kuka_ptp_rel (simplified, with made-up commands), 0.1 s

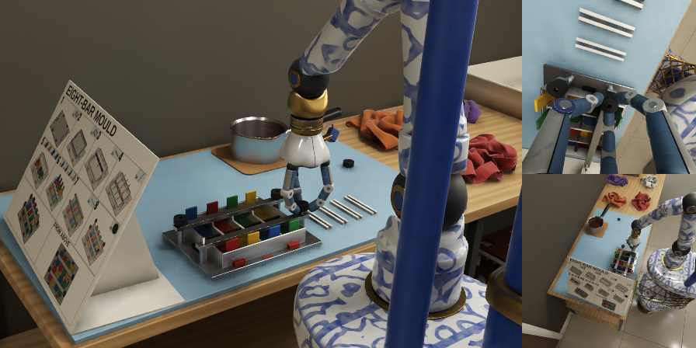R joints 13 6 13 135 -3 40 -163, 363 -5 80, 0 -1 -100, -97 24 0, 21, tips 0 -17 147, 17 10 146, -17 9 146. Torso joints 446. Base. Camera -595 789 701, 74 -53 -41, -57 -82 4

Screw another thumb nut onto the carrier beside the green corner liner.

PTP_REL {A1 0.06, A2 0.02, A3 -0.04, A4 0.22, A5 -0.01, A6 -0.24, A7 -0.08}
GRIP(6.1)
